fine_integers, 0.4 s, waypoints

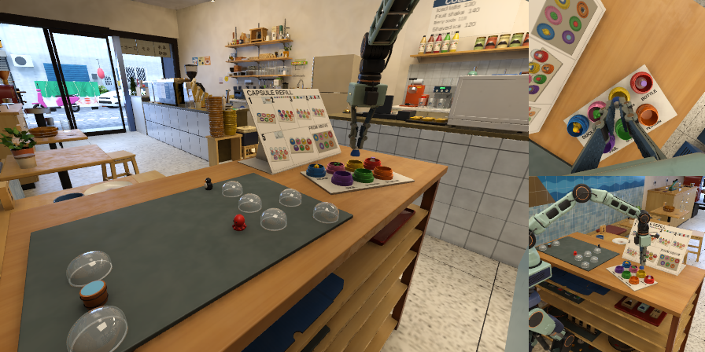R 509 -447 102, 9 -7 -99, -68 -74 -1, 12. Base. Camera 135 304 272, 69 -63 -35, -67 -74 1
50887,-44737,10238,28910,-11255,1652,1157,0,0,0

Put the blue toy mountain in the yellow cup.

50857,-44934,10038,28840,-11246,1649,823,-13,0,0
